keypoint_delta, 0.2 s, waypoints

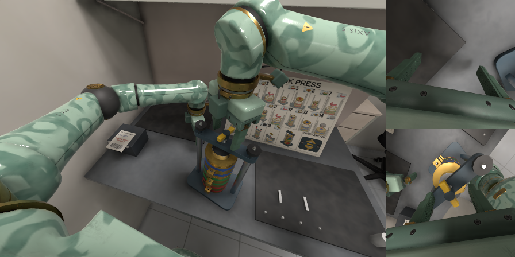R 79 260 234, 2 100 0, 45 -1 -90, 67. L 10 475 439, -2 100 1, 18 1 -98, 110. Base. Camera 537, 0 72 70, 100 0 0

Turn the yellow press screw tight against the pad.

R500499500470501476531501526 L500500500 B500500500
